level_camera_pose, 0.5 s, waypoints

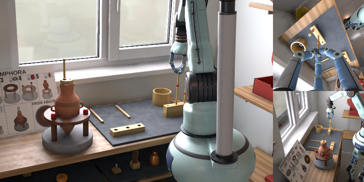R 235 577 1871, 0 100 -1, -60 0 -80, 3, tips 0 -9 146, 9 5 146, -8 4 147. Base. Camera 830, 1 35 94, 100 -4 0
R559644718500600499440500420003t500500500i500500500m500500500 B500500500

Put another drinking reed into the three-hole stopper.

R544627708500600499440499420000t500508496i490494494m511494493
